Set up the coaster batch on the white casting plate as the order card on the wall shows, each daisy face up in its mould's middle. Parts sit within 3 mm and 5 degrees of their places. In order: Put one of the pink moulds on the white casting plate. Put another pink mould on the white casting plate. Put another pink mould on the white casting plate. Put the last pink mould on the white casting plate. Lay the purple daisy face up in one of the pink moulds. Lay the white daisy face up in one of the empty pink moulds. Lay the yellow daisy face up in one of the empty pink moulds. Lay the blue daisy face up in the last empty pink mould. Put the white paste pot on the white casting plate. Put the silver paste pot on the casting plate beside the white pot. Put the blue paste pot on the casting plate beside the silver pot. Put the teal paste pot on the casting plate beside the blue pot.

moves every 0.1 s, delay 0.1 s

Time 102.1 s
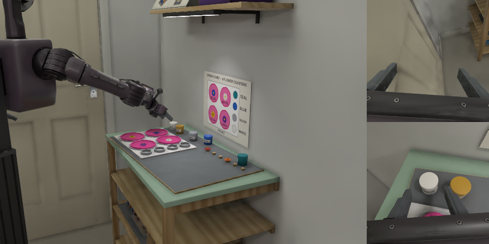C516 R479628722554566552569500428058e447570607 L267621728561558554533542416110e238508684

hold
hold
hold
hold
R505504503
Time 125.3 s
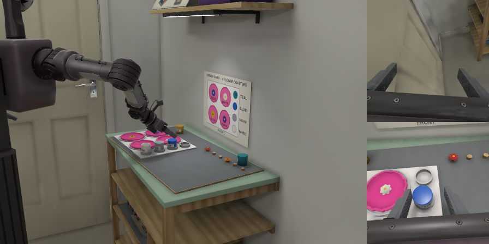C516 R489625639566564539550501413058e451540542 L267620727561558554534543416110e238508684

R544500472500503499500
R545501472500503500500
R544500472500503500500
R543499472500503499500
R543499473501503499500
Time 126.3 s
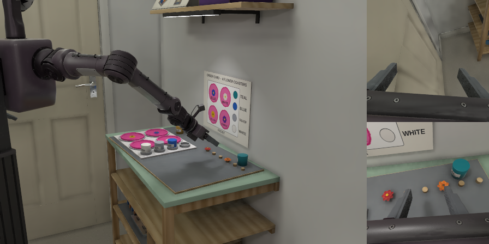C516 R541625608572562531540500408058e450536540 L267620727561558554533543416110e238508684

R540503472500503499500
R536505474500503500500
R528505480
R518505487500502499500
R507503494
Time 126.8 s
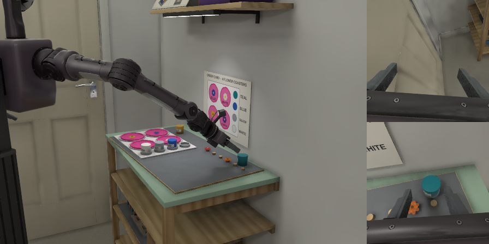C516 R557629598573562528536500407058e452543544 L267620727561558554533543416110e238508684

hold
R499498499
hold
R500500500
R505504502
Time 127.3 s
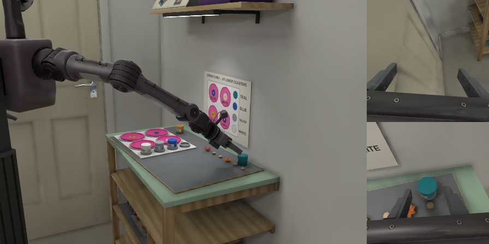C516 R557629598574562528536500407058e452543544 L267620727561558554533543416110e238508684

R511508505
R516513508e506518520
R517515508e507521524
R513512507
R505512501500500500500
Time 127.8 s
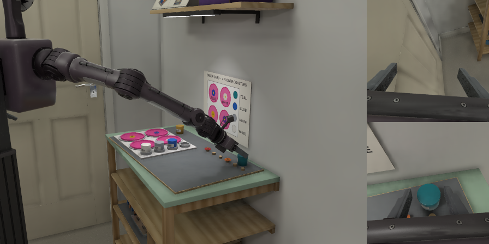C516 R564636602573562528536500407058e455553554 L267620727561558554533543416110e238508684

R501505500
R499500499
hold
R499499500500500500495
hold
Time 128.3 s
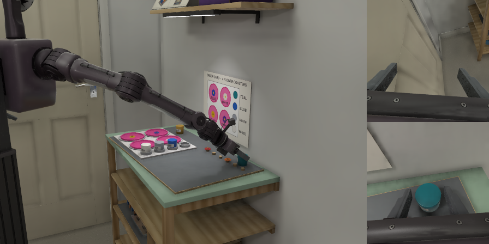C516 R565637601573562528536500407058e455555555 L267620727561558554533543416110e238508684

hold
R499499499500500500495
R499498499500500500495
R499498499500500500495
R499499499500500500495
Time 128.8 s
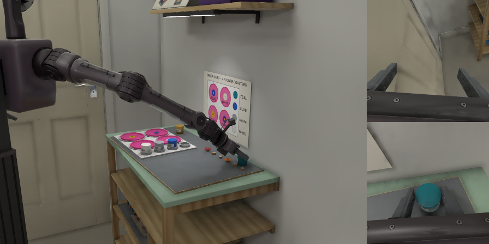C516 R565637601573562528536500407046e455554555 L267620727561558554533543416110e238508684

R499499500500500500495
hold
R499499500500500500495
hold
hold
R499500499500500500504
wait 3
R497488501
R493477505
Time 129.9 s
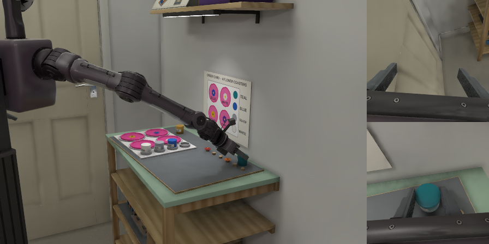C516 R565636602573562528536500407044e455553554 L267620727561558554533543416110e238508684

R485470513
R474471522
R466480529
R461493533
R460500535
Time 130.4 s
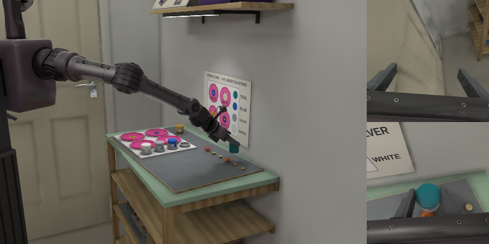C516 R552625612573562528536500407044e453544547 L267620727561558554533543416110e238508684

R461499534
R461498534
R460499534
R459499534
R460499534
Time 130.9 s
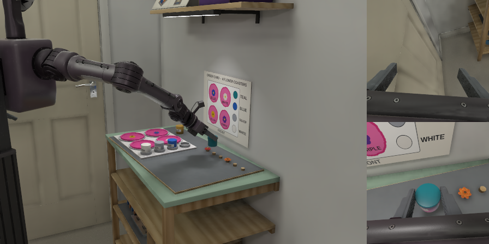C516 R530625631573562528536500407044e453546548 L267620727561558554533543416110e238508684

R461500535
R461501534
R462504532
R465507530
R474511521
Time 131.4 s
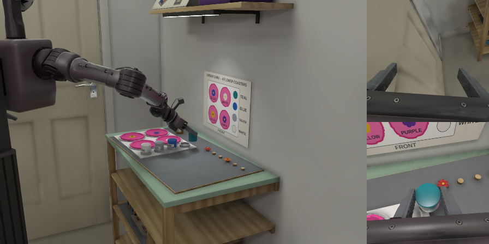C516 R509626650573562528536500407044e455554557 L267620727561558554533542416110e238508684

R485513511e502508512
R494508504
hold
hold
hold
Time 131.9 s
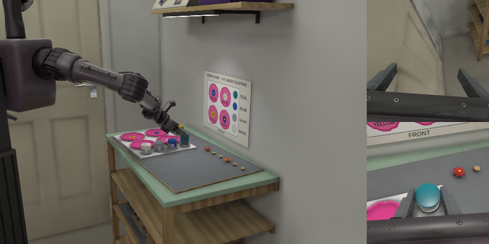C516 R503630655573562528536500407044e456556560 L267620727561558554533543416110e238508684

R500500499
R500501499
R500505499
R500508499
R500510499
R500509499
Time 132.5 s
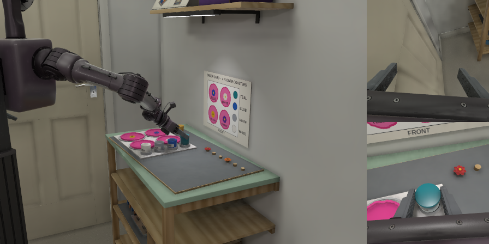C516 R504633655573562528536500407044e456557561 L267620727561558554533542416110e238508684

R500505499
R499501499
hold
hold
hold
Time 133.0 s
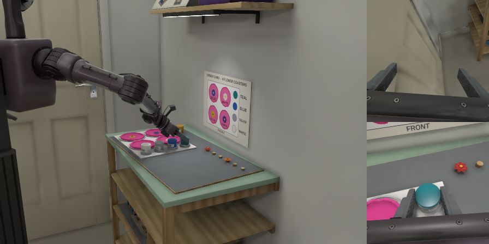C516 R504635655573562528536500407044e456558561 L267620727561558554533542416110e238508684

hold
R500500499500500500514
hold
hold
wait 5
R500488499
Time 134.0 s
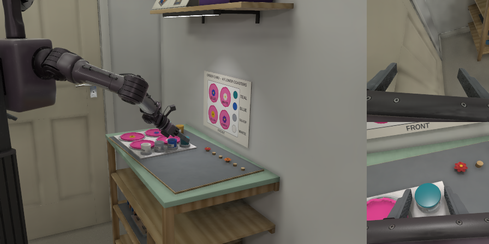C516 R504635655573562528536500407058e456558561 L267620727561558554533542416110e238508684

R499475497
R498465489
R496462478
R494469464500499501500
R492480454500499502500
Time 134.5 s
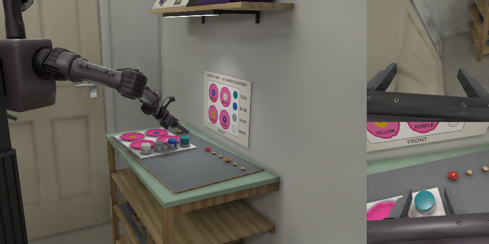C516 R502620649573562528536500407058e454547550 L267620727561558554533542416110e238508684

R491487450499499502500
R490490450499499502500
R490491450499499502500
R490490449499499502500e472458472
R491490449499499502500e469459476
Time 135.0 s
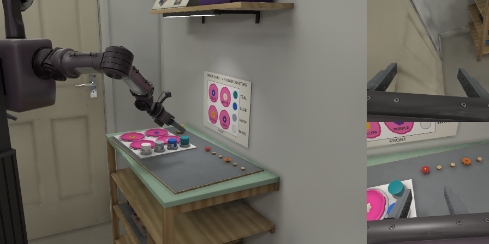C516 R497613621570565529538500407058e442524532 L267620727561558554533543416110e238508684

R491489450500499502500e466459480
R491490451500499502500e465461485
R491491454499499502500e466466489
R493493465
R496495477
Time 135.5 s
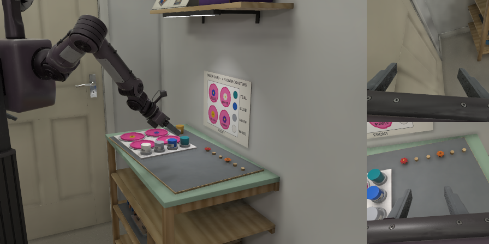C516 R493608595568568529539500408058e425505524 L267620727561558554533543416110e238508684

R498498488
hold
hold
R500500499
hold
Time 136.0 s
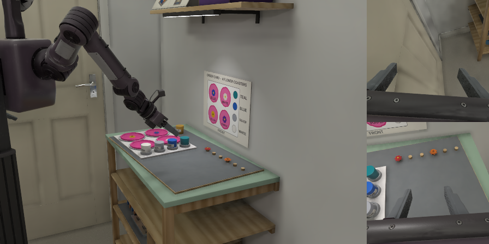C516 R492607591567568529540500408058e423503524 L267620727561558554533543416110e238508684

hold
hold
R500500498
hold
hold
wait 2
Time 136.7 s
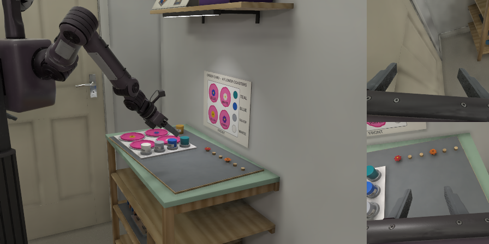C516 R492607591567568529539500408058e422503524 L267620727561558554533543416110e238508684

hold
hold
hold
hold
hold
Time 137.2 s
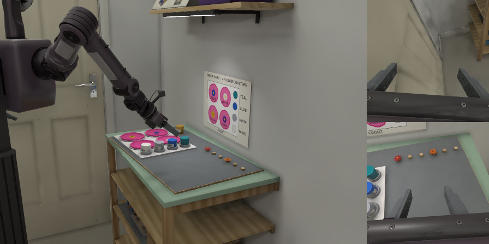C516 R492607591567568529539500408058e422503524 L267620727561558554533542416110e238508684

done
